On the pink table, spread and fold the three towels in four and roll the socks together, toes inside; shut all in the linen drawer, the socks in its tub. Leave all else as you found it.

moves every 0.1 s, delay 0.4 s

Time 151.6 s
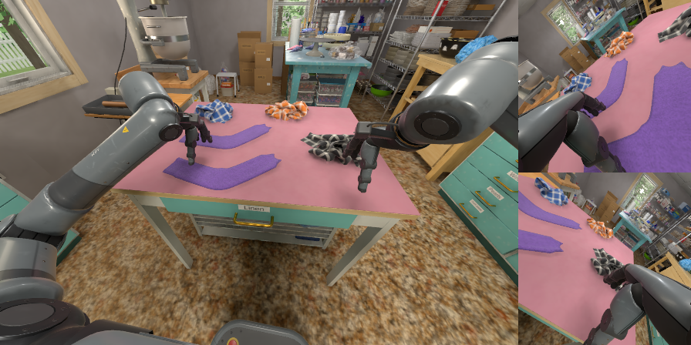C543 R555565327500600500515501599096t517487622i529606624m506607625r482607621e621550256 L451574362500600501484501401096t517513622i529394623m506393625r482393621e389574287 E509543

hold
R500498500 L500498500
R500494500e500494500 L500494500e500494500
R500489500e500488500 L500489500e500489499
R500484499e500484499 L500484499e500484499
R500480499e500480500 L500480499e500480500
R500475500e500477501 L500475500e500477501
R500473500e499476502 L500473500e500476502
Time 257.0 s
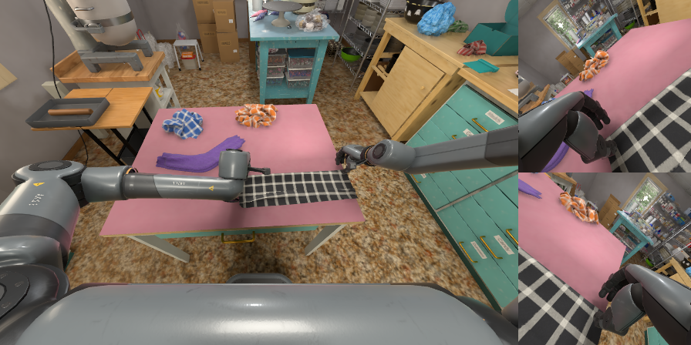C555 R579631355500600502491498600028t517525623i526569624m506571624r485571621e603516277 L484631348499600502501502400030t517477624i526430624m506430625r485429621e399569295 E500554

hold
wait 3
R501498501501499500500
R504494502502499499500
R507489502503499497500
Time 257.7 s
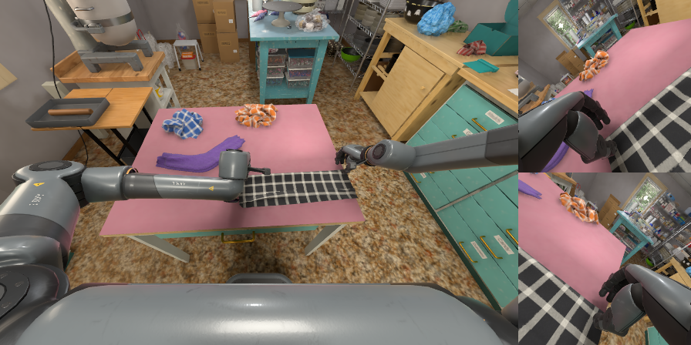C555 R579631355500600502491498600030t517524623i526570624m506570624r485571621e603516277 L484631348499600502501502400030t517477624i526430624m506430625r485429621e399569295 E500554

R510485504505498496500e505494490
R512482505506498495500e510497485
R515479504506498494500e510496483
R517476503507497493500e510495481
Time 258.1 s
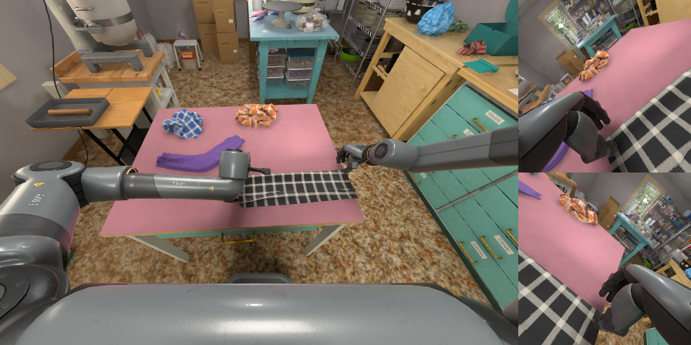C555 R581629356502600505490495599030t517524623i526570624m506570624r485571621e603515275 L484631348499600502501502400030t517477624i526430624m506430625r485429621e399569295 E500554

R518475503508497492500e512497478
R518475502507498492500e513499476
R518476499506498491500e513502475
R516478497506498490500e514505474
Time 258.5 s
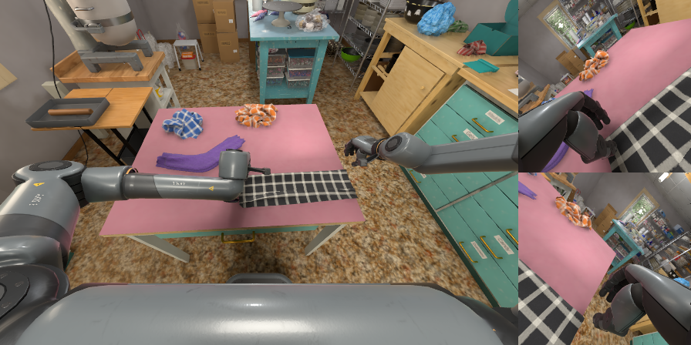C555 R587619358510598515485486598030t517524623i526570624m506570624r485571621e608513268 L484631348499600502501502400030t517477624i526430624m506430625r485429621e399569295 E500554

R513481496505497490500e514509474
R509485494503497491500e514513475
R505489492501497491500e514517477
R502494491500496492500e513521479
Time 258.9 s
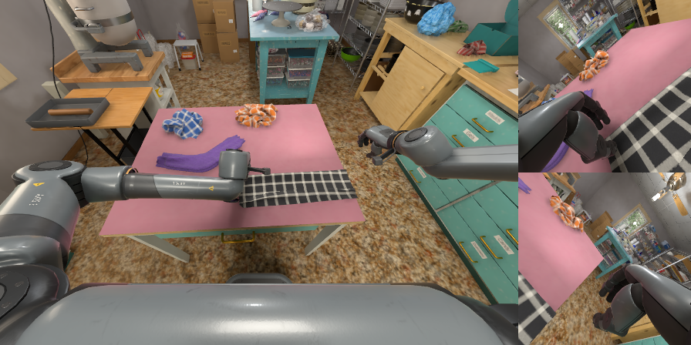C555 R596608358522594526479478595030t517524623i526570624m506570624r485571621e614514256 L484631348499600502501502400030t517477624i526430624m506430625r485429621e399569295 E500554

R499499491499496494500e513527481
R495504493497498498500e512534485
R493512495495500502500e511538490
R492519497495503506500e508540496
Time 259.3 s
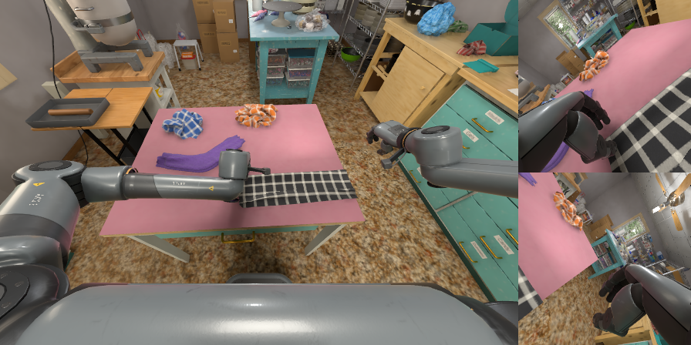C554 R598603355532590530471479593030t517524623i526570624m506570624r485571621e620522246 L484631349499600502501502400030t517477624i526430624m506430625r485429621e399569295 E500554

R490524500494506510500e505540502
R488527502493507513500e502540506
R484527503493508514500e499536510
R481527504493508513500e498531511
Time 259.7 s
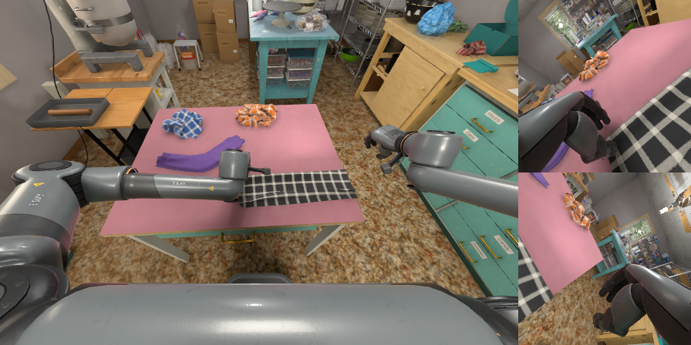C554 R595608353529592525472483594030t517524623i526570624m506570624r485571621e625538241 L484631349499600502501502400030t517477624i526430624m506430625r485429621e399569295 E500554

R480524504494506512500e496527514
R480520503494504510500e496521512
R483514502495503507500e496514511
R486510501497501505500
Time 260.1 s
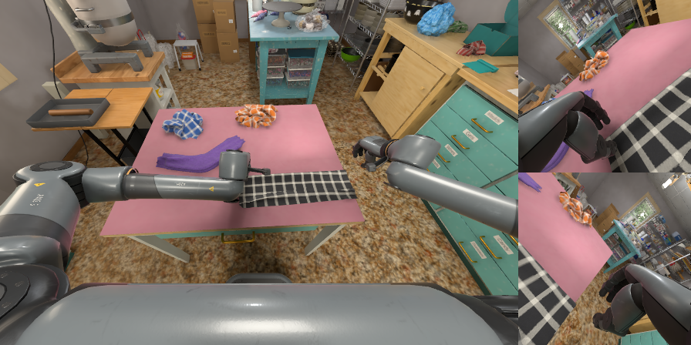C554 R588621354512599512486490598030t517524623i526570624m506570624r485571621e625554245 L484631349499600502501502400030t517477624i526430624m506430625r485429621e399570295 E500554

R492505500
R497501500500500501500
hold
hold
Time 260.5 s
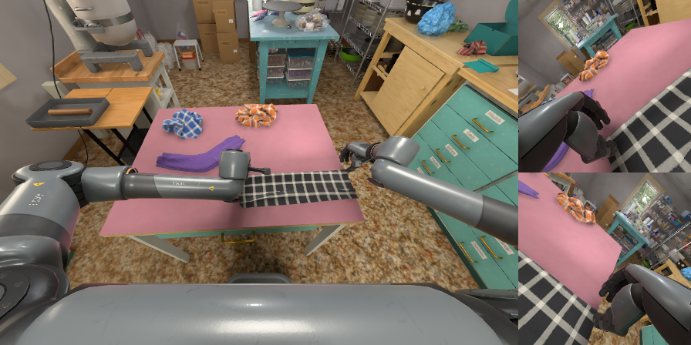C555 R580627355500600504491496599030t517524623i526570624m506570624r485571621e623561250 L484631348499600502501502400030t517477624i526430624m506430625r485429621e399569295 E500554

hold
R501503500499500500500 L500502500
R501510500497501499500 L500507500498500500500
R500515500497501499500 L500510500497500500500
R500517500497500500500 L500511501497500500500
R501515500497500500500 L500511500497500500500
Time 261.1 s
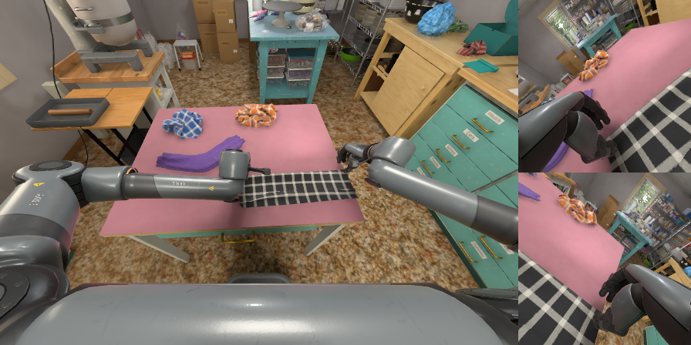C555 R579628355499600504491496599030t517524623i526570624m506570624r485571621e623562250 L484631349499600502501502400030t517477624i526430624m506430625r485429621e399570295 E500554

R500513500497500500500 L500509500498501499500
R500510500 L499507500499500499500
R499507500 L499506500499500500500
R500506499499500499500
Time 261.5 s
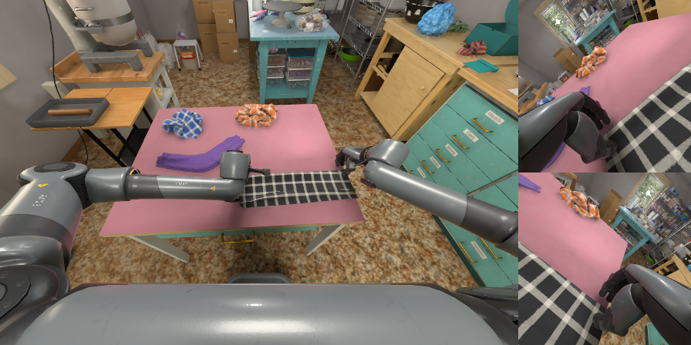C555 R579634355500600499491501600030t517524623i526570624m506570624r485571621e622566252 L484636349499600498501498400030t517477624i526430624m506430625r485429621e400571295 E500554

R500506499
R500506499499500500500m500500501 Lt500499500
R500505499i500501501 Li500499501
hold
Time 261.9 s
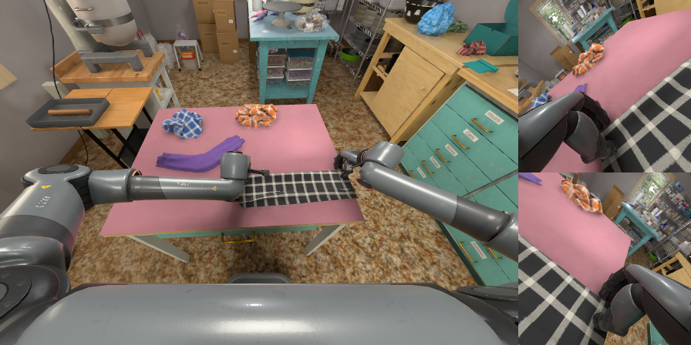C554 R579638355500600497491503600030t517524623i526570624m506570624r485571621e621568254 L485637349500600497501497400030t517477624i526431624m506430624r485429621e400572296 E500554

L499504500
hold
R500505499
Ri500502501
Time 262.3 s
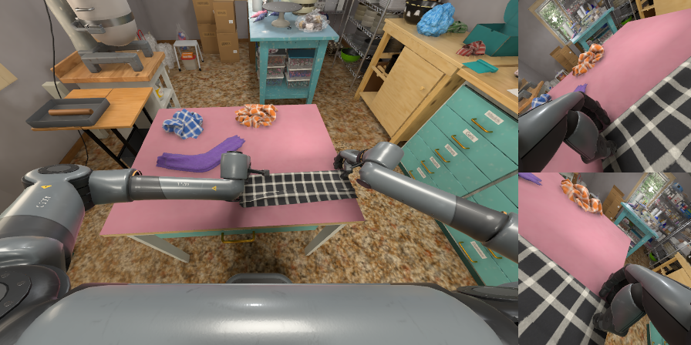C554 R579637356500600498492502600030t517524623i526569624m506570625r485571621e621568254 L485637349500600497501497400030t517476624i526431625m506430625r485429621e400572296 E500554

Li500498501
hold
R500505499t500501500i500499500m500499500r500495500 Lt500497500i500501500m500501500r500505500
R500504499t501506499i500496499m500497499r501493500 Lt500493499i500504499m500502500r501507500
Rt501515497i499492498m500495498 Lt501487497i499508498m500504499
Rt502524493i499485496m500492498r500496500 L499504499t502480494i499512497m500506498r500504500
Rt502522492i499485496m500493498 Lt502482494i499512497m500506498
Rt501513495i499489497m500494499r500497500 Lt501490497m500504499r500502500
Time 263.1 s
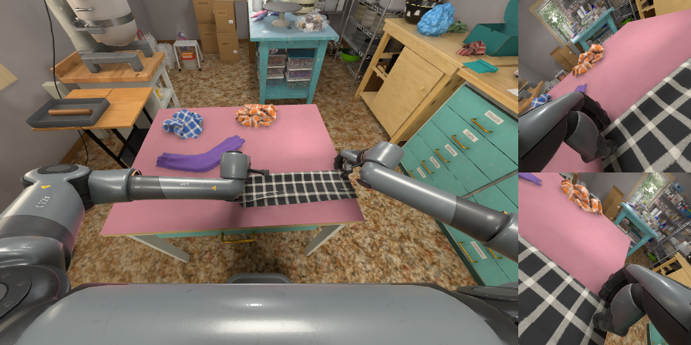C554 R579637355500600498492502600027t517525623i525569625m506569625r486567621e621568253 L485637349500600497501497400026t517474624i525432625m506431625r486434621e400572295 E500554

R500502499t500501501i500496500m500497500r500496500 Lt498517505i501493502m500498502r500497500
Rt500495503i500499500m500500501r500496500 L500502499t498521506i501492503
R500503499t499493504i500500501m500500501r500496500 L500503499t498519505i501491503
R501504500t499493503r500496500 Lt499512502i501491502m500497501
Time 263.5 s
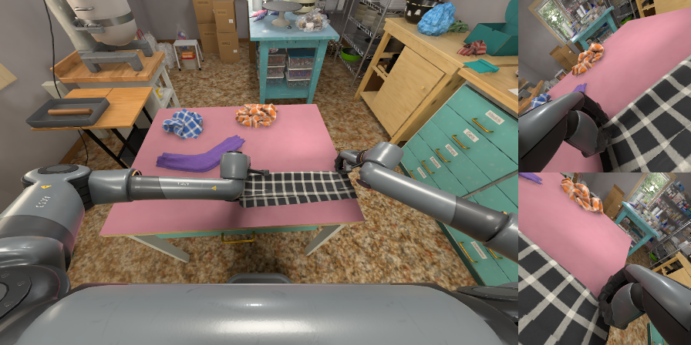C554 R579638355501600497491503600000t518547617i525558622m506561622r486562621e621568253 L484638349500600496501496400001t519456619i525440623m506437623r486438621e400572295 E500554

Rt499494502i500501501 Lt499509501
Rt500495502m500500501r500498500 Lt499507500i501492501
R501505499t500495502 Li501492502
Rt500495502i500503502 L500504500t500503500
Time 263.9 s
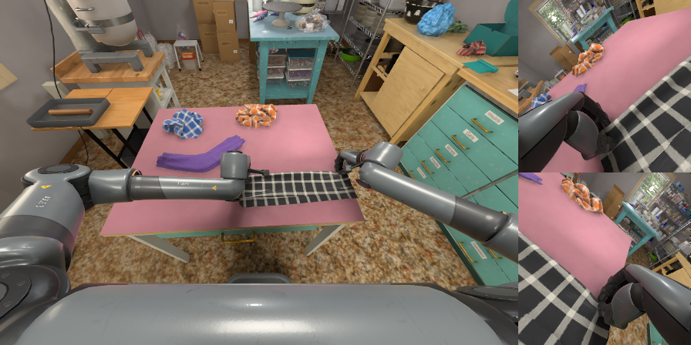C554 R579638355500600497491503600001t518541621i524557623m506560623r487557621e621568254 L485637349500600496501496400021t517473624i525437624m506435625r486434621e400572296 E500554

Lt500496499i500498501m500500501r500504500
R501505499t499493501i500505501m500502500r500504500 L500504501t501485497i500504499m500503499r500505500
Rt499492501i501507501m500503500r499507500 Lt502477494i499509497m500506498
R501504500m500503500r499508500 Lt503475492i499512496m500507497
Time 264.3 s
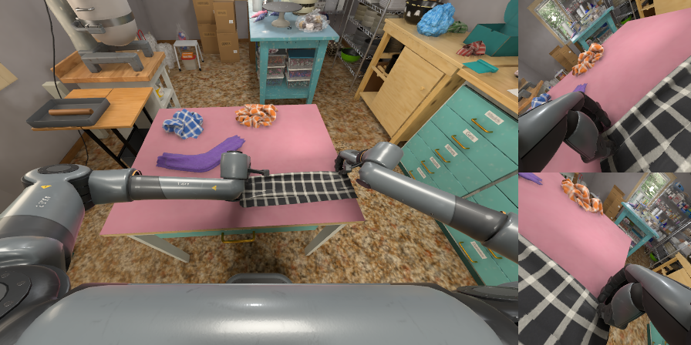C554 R579638355501600497491503600003t518539622i524556623m506560624r487555621e621568254 L485637349500600496501496400027t516478624i525435625m506434625r486434621e400572296 E500554

R501504499t499492502i501508502m500503501 Lt502487496i499509498m500504499r500502500
Rt499492502i501508502m500503501 Lt500497500i500503500m500502500r500502500
Rt499492502i501509502m500503501 L500503499t500501501i500502500r500503500
R501504500t499492502 Lt500503502r500503500
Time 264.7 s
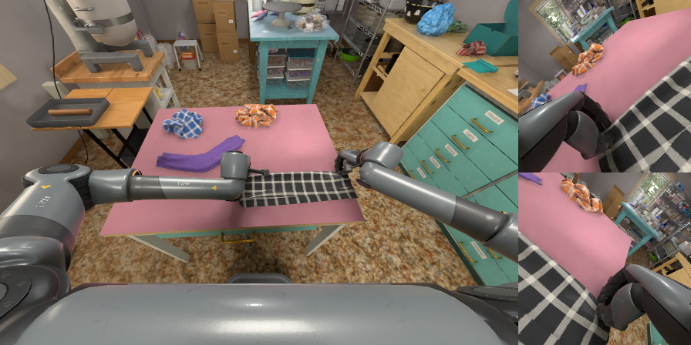C554 R579638355500600497491503600008t517536622i525558623m506562624r486562621e621568253 L484638349500600496501496400000t518457619i525442622m506439623r486439621e400572295 E500554

Rt499492502i501508502 L500504500t500504502i500501500m500500501r500503500
Ri501508502 Lt499505502i500500501
Rt500500501i500503501r500496500 L500504499t499504501i500499501m500499501
Rt501507498i500499499m500498499r500495500 Lt499505502i500497501r500498500
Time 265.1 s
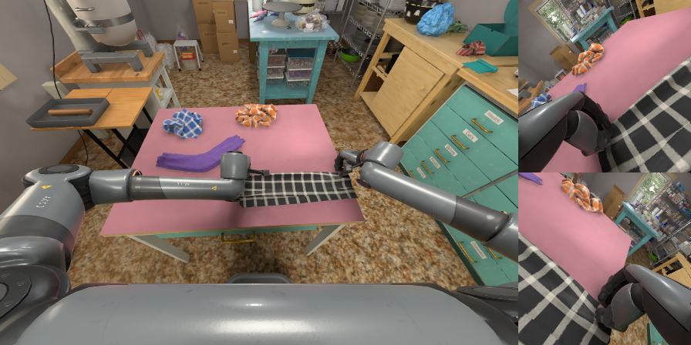C554 R579638355501600497491503600015t517531623i525562624m506564624r486564621e621568254 L485638349500600497501497400000t518457620i525442623m506441623r486442621e400572296 E500554

R501504500t501513496i500495498m500496498r500495500 Lt500506502i500496501m500498501r500495500
Rt502517495i499492498m500494499 Lt500506501
Rt502520492i499489497m500494498 Lt500502501i500498501m500499501r500501500
Rt503524488i499486495m500493497 Lt500497499i500499500m500501500r500505500
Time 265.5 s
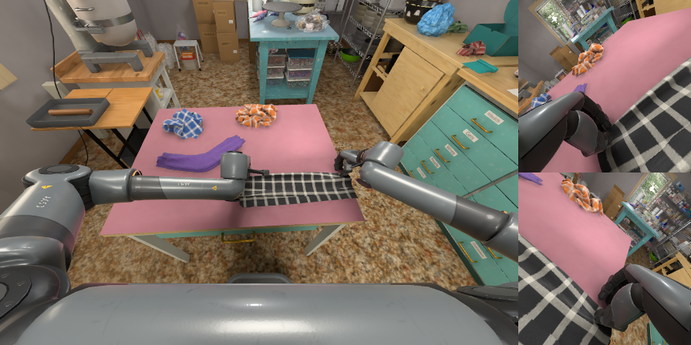C554 R579637355501600497491503600017t517531624i525563624m506565625r486561621e621568254 L485638349500600497501497400004t517462622i524442623m506440624r487443621e400572296 E500554

R500503500t502518491m500494497r500499500 L500504499t501493498i500502499
Rt502512495i499491497m500495499 Lt501491497i500503499m500502499
R500503500t502509496i499492497r500498500 L500503499t501494498
R500504500t502507498i499493498r500498500 L500503499t500496499
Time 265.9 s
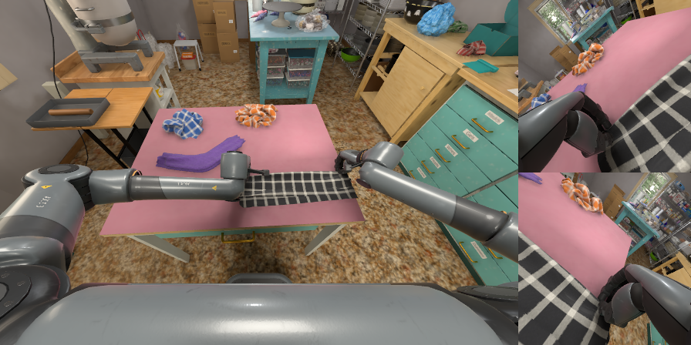C554 R579638355501600497491504600000t518548618i524556622m506559623r486558621e621568254 L484638349500600496501496400005t517463623i525442623m506441624r486442621e400572295 E500554

Rt502510496i499491497m500495498r500498500 Lt501489496i500506498m500503499
Rm500495498 L500504499t502482492i499511496m500505498
Rt503517491i499487495m500492497r500498500 Lt503477488i499514494m500506497
Rt503519490i499486494r500499500 Lt504476487i499515494m500506497
R500504499 Lr500501500
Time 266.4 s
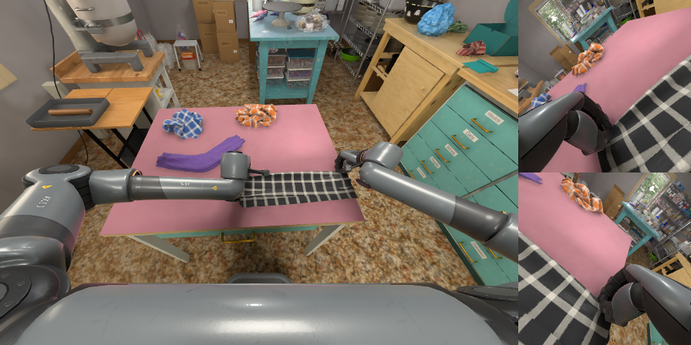C554 R579638355501600497491503600000t517548619i524556623m506559624r487556621e621568254 L485638349500600497501497400000t517457621i524443623m506443623r487445621e400572296 E500554

Ri499486494m500491496r500499500 Li499516494m500507498
Rt504519490i499485494
Lt504476487m500507497
Lt504475487i499517493m500507497r500501500
R500504500t504520489m500490496
hold
Rr500499500 Lm500508497
Ri499484493
Lr500501500
hold
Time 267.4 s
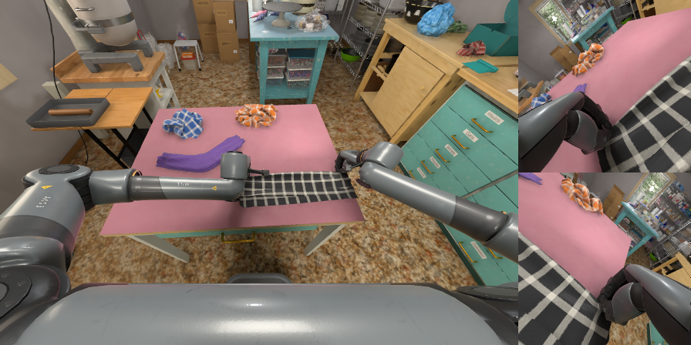C554 R579638355501600497491503600000t517549619i524555623m506558624r487553621e621568254 L485638349500600497501497400000t517456621i524443624m506444624r487447621e400572295 E500554

R500502499 L500502498
R500497497500499500500 L500498497499501501500
R500490495500498500500 L500491495500502501500t504475487
R499482494501497500500 L499483492501502501500
R499477492501497500500m500490495 L499477490502503500500t505474487i499518493m500508496
R499475490501497500500 L499475490501504500500
R499474490501496501500 L499474489501504500500t505474486
R498474490501495501500 L499474488501504499500m500509496r500501500e490485497
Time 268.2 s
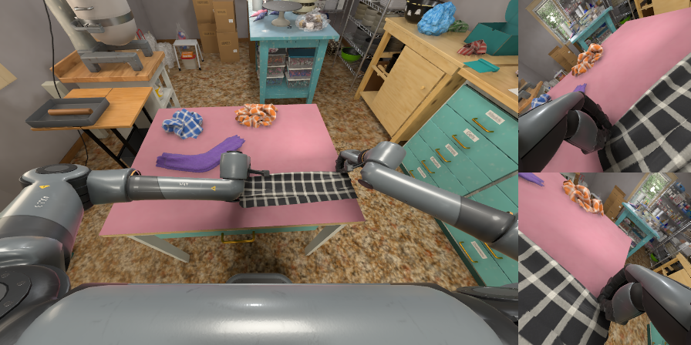C555 R579635353501600497489503599000t517550619i524556624m506558624r487553621e622564251 L484635347499600497499497400000t517456621i524443624m506444624r487447621e398570294 E500554

R498474490501495501500 L498475488501505498500i498519492
R498474489500496501500 L497475488500505498500
R497474489499496502500 L497475488499505497500t505473486
R496475489499495503500 L496475488499505496500
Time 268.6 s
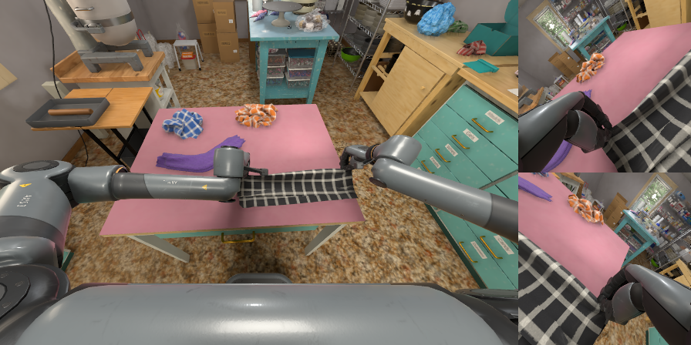C555 R579624349500600499484501599000t517550619i524556624m506558624r487553621e625552247 L484624342499600499493499400000t516455621i524443624m506444624r487447621e394565293 E500554

R496479490500495502500 L496479489499504496500m500509496
R497485493500496501500 L497485492499503497500t505473485r500501500
R498489495499498501500 L498490495499502497500m500510495e494502491
R499490496499498502500 L501491495499502497500e496521488
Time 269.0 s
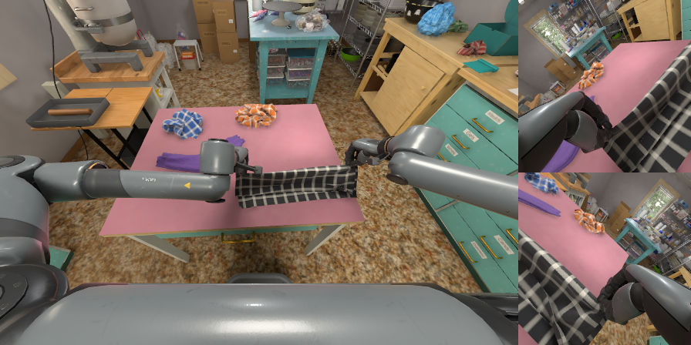C555 R577612344498600499477500597000t517550619i524556624m506558624r487553621e624532245 L483612337503600499485500401000t516456621i524443624m506444624r487448621e388558289 E500554

R499491496499498502500 L504491494500504498500e506555483
R498490495499498501500 L501489494500503498500e520587472
R497488493499497501500 L495487494499502496500e542602460
R497486492499496502500 L493486493499502496500e562594456
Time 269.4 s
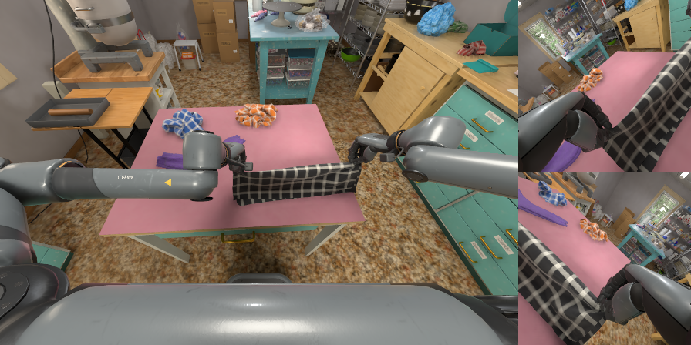C555 R576606341496600499472500596000t517550619i524556624m506558624r487553621e619518245 L482606333508600498481499402000t516455622i524443625m506444624r487449621e385560284 E500554

R497487493499497502500 L494489493499502497500e565567466
R498490495499498502500 L497492495499501498500e555541477
L499496498e533520489
R500499500 L500499499e512506497
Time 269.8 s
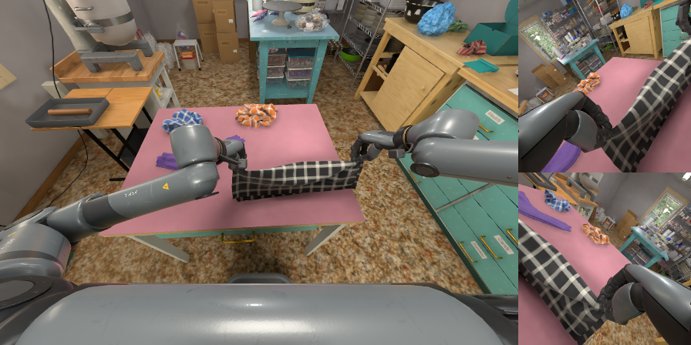C555 R575601339494600498468500595000t517550619i524556624m506558624r487553621e614507243 L481600330514599496476499403000t516455621i524444624m506444624r487449621e402600269 E500554

hold
hold
hold
R500500499
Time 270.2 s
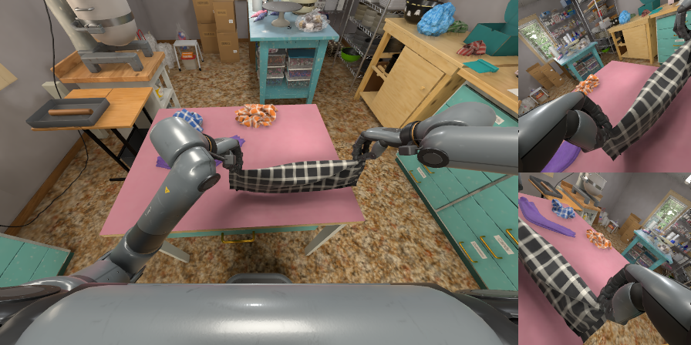C554 R574598337492600497466500594000t517550619i524556624m506558624r487553621e612505242 L480598329517598495475499403000t516455621i524444624m506444624r487449621e416611262 E500554

hold
hold
hold
hold
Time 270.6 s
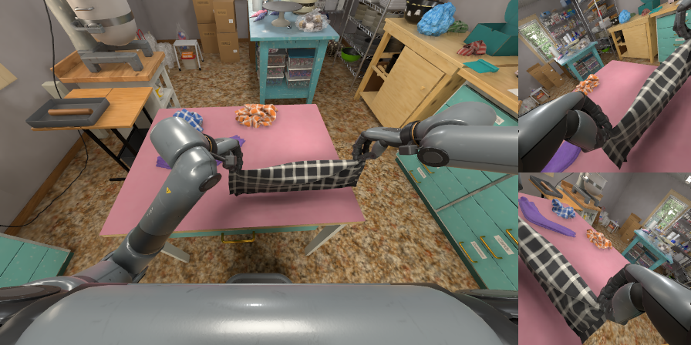C554 R574598337492600497466500594000t517550619i524556624m506558624r487553621e613505242 L480598329516599495475499403000t516455621i524444624m506444624r487449621e417611262 E500554

hold
hold
hold
hold
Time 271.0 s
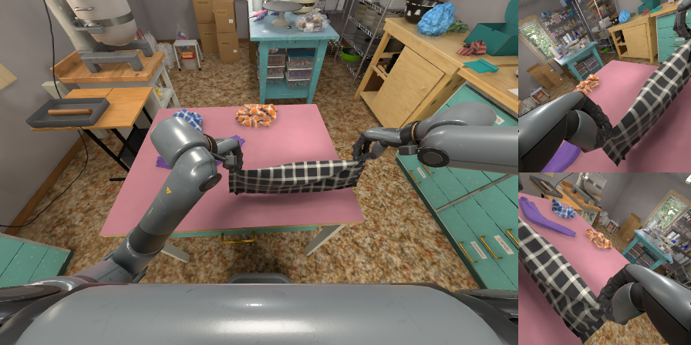C555 R574598337492600496466500594000t517550619i524556624m506558624r487553621e613505242 L480598329516599495475499403000t516455621i524444624m506444624r487449621e417611262 E500554

hold
hold
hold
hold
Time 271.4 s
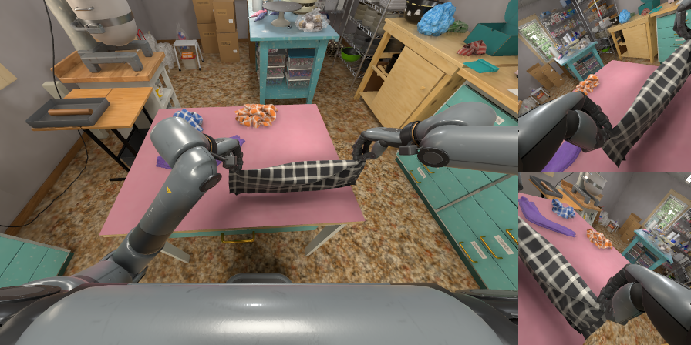C555 R574598337492600496466500594000t517550619i524556624m506558624r487553621e612505242 L480598329516599495475499403000t516455621i524444624m506444624r487449621e417611262 E500554

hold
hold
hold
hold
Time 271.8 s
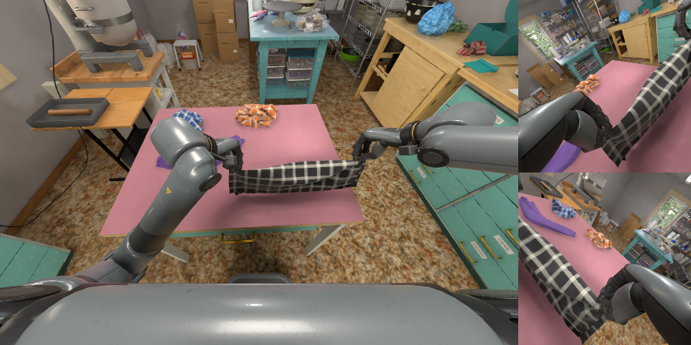C555 R574598337492600496466500594000t517550619i524556624m506558624r487553621e612505242 L480598329516599495475499403000t516455621i524444624m506444624r487449621e417611262 E500554

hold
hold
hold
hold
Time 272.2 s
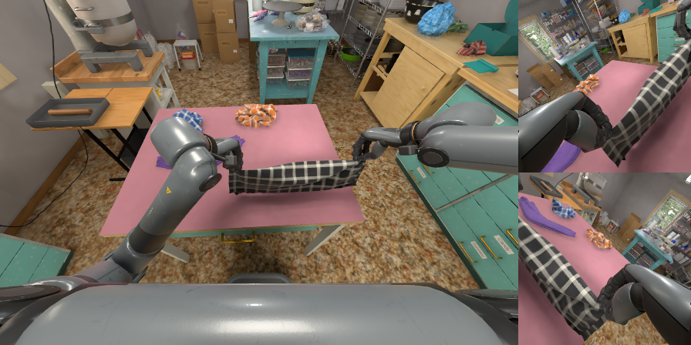C555 R574598337492600496466500594000t517550619i524556624m506558624r487553621e613505242 L480598329516599495475499403000t516455621i524444624m506444624r487449621e417611262 E500554

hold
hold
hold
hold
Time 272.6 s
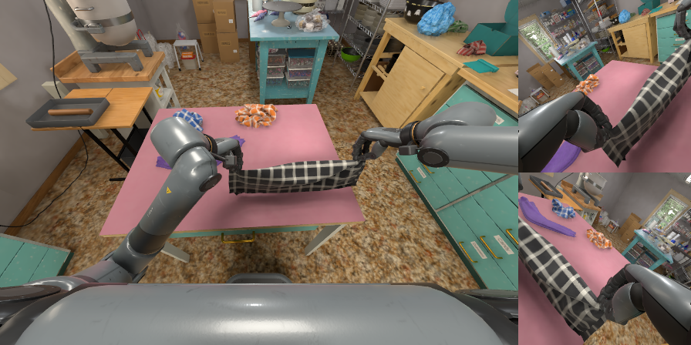C555 R574598337492600496466500594000t517550619i524556624m506558624r487553621e613505242 L480598329516599495475499403000t516455621i524444624m506444624r487449621e417611262 E500554

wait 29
R501500500e507511496
Re512518494
Re510516495
Re508513496
Re506511497 L499500500
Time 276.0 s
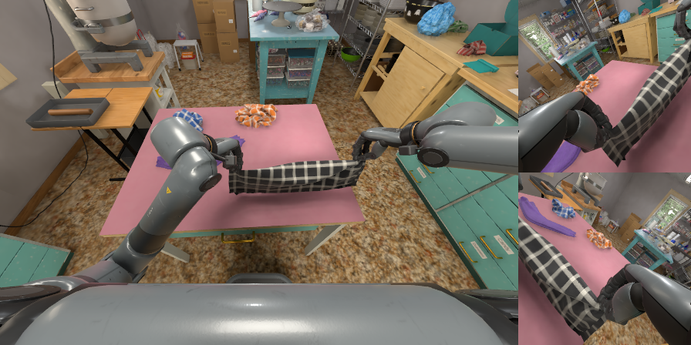C555 R574598337492600496466501594000t517550619i524556624m506558624r487553621e614507241 L480598329516599495475499403000t516455621i524444624m506444624r487449621e417611262 E500554

Re505510498
hold
Re504508498
hold
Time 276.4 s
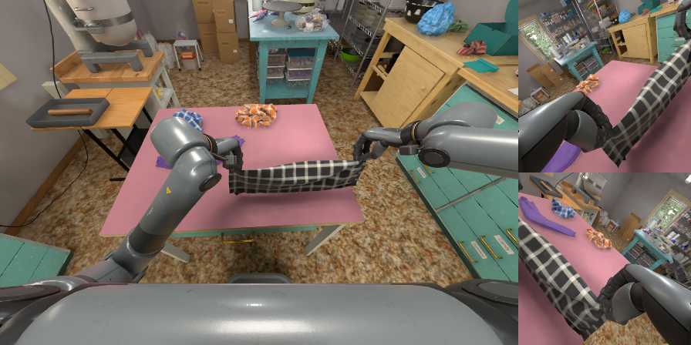C555 R574598337492600497466500594000t517550619i524556624m506558624r487553621e617513239 L480598329516599495475499403000t516455621i524444624m506444624r487449621e417611262 E500554

Re503507499
hold
Re502507499
hold
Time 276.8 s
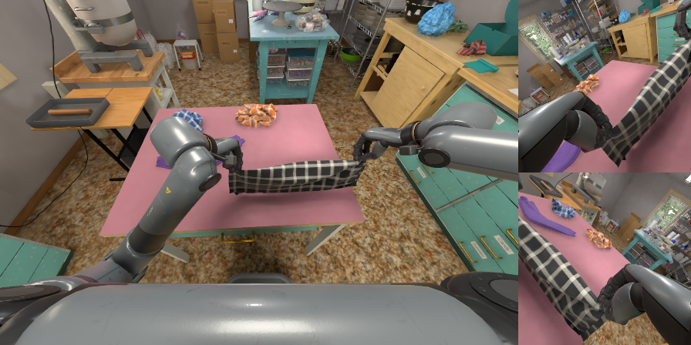C555 R574597337492600497466500594000t517550619i524556624m506558624r487553621e619516239 L480598329516599495475499403000t516455621i524444624m506444624r487449621e417611262 E500554

Re502506499
hold
Re502506499
hold
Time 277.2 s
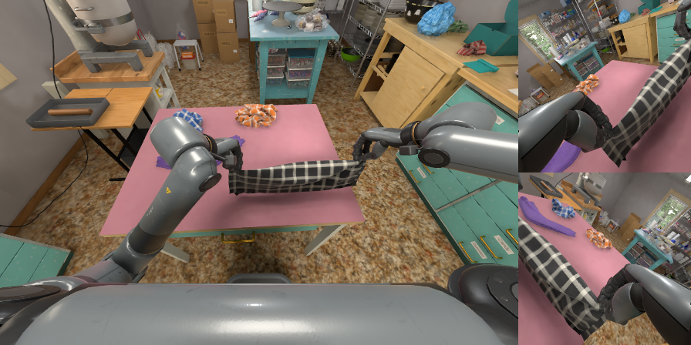C555 R574597337492600497465500594000t517550619i524556624m506558624r487553621e620519238 L480598329516599495475499403000t516455621i524444624m506444624r487449621e417611262 E500554

R500500500e501505500
Re501506500
hold
Re501505499
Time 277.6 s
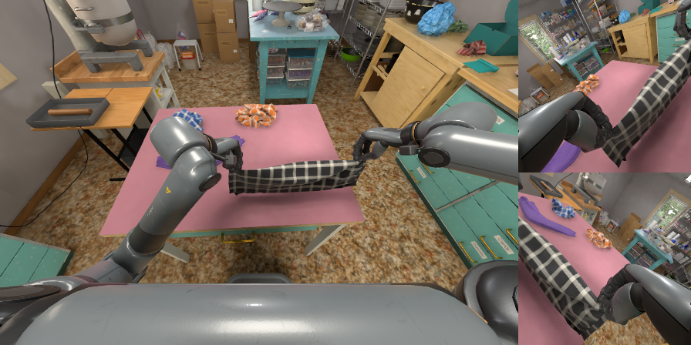C555 R574597337492600497465500594000t517550619i524556624m506558624r487553621e621521237 L480598329516599495475499403000t516455621i524444624m506444624r487449621e417611262 E500554

Re502508497
hold
Re501508499
hold
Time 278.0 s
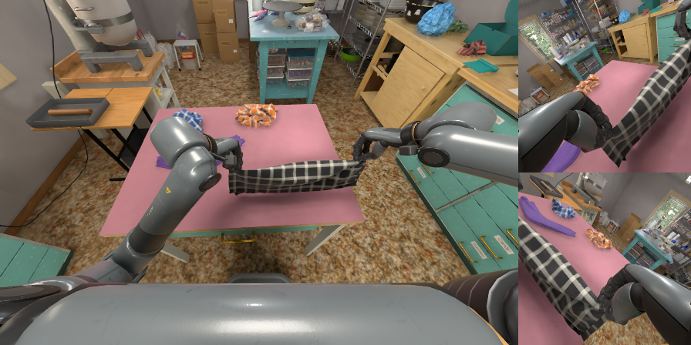C555 R574598337492600496465501594000t517550619i524556624m506558624r487553621e621523237 L480598329516599495475499403000t516455621i524444624m506444624r487449621e417611262 E500554

Re502510497
hold
R499499500500500500500
hold
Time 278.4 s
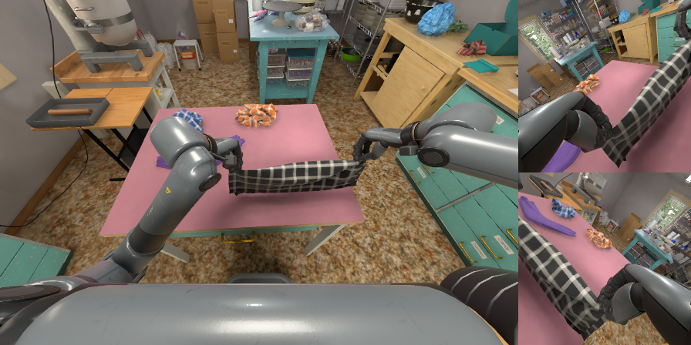C555 R574597337492600497465500594000t517550619i524556624m506558624r487553621e622526236 L480598329516599495475499403000t516455621i524444624m506444624r487449621e417611262 E500554

hold
hold
R500500501 L500500500
R500503503500502500500 L499503502
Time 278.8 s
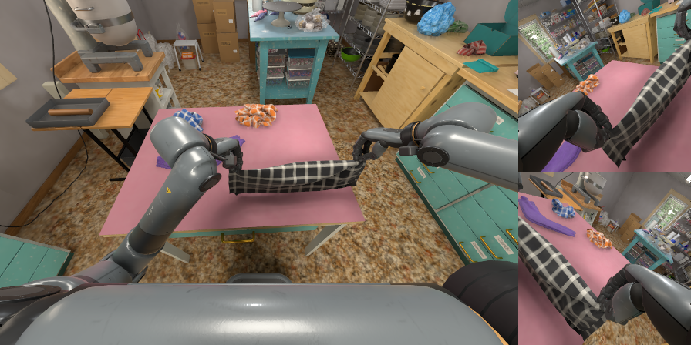C554 R574598337492600496465501594000t517550619i524556624m506558624r487553621e622528236 L480598329516599495475499403000t516455621i524444624m506444624r487449621e417611262 E500554

R500506505500503499500 L499506505
R500510508501504498500 L498510508500499501500
R500513511501506498500 L497513511501498501500
R500515513501506499500 L497515513501497501500
R500515514501506499500 L498516514501497502500
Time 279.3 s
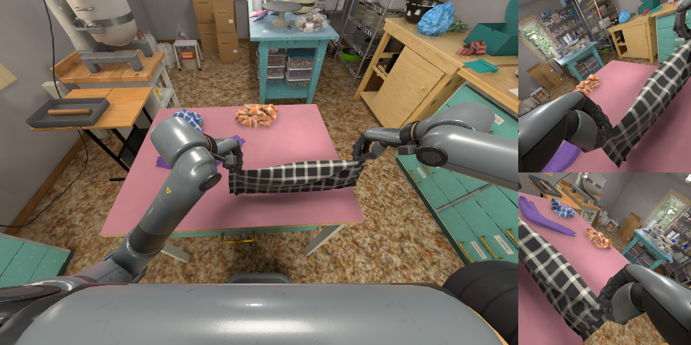C554 R574599338492600496467501594000t517550619i524556624m506558624r487553621e622527238 L480599329516599495475499403000t516455621i524444624m506444624r487449621e416611262 E500554

R500517514500506498500e497494525 L498517514500498502500
R500517515500505498500e497498525 L498517514499498502500
R498517515500504499500e497500524 L498517515499497502500
R498516515500503499500e496502524 L498517515499497502500
